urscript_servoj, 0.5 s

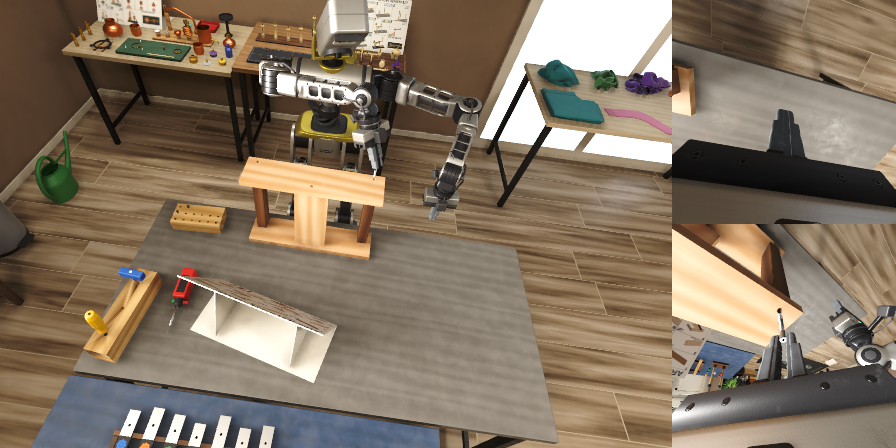R joints 116 -10 -90 62 104 -75 27, 467 182 1143, 28 32 -91, -74 67 0, 8. L joints 96 69 -106 88 92 -80 19, 450 420 911, 0 0 -100, 0 100 0, 0. Torso joints 407. Base. Camera 1349 70 1921, -63 1 -78, -8 99 8
servoj([2.0183, -0.1717, -1.5716, 1.0880, 1.8080, -1.3086, 0.4655]) # right
rq_move(236) # right
servoj([1.6810, 1.2034, -1.8509, 1.5436, 1.6121, -1.3931, 0.3312]) # left
rq_move(255) # left
set_torso([0.407])
set_base([0.000, 0.000, 0.0000])

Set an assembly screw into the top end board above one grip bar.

servoj([1.9965, -0.1693, -1.5835, 1.1068, 1.7888, -1.2887, 0.4795]) # right
rq_move(255) # right
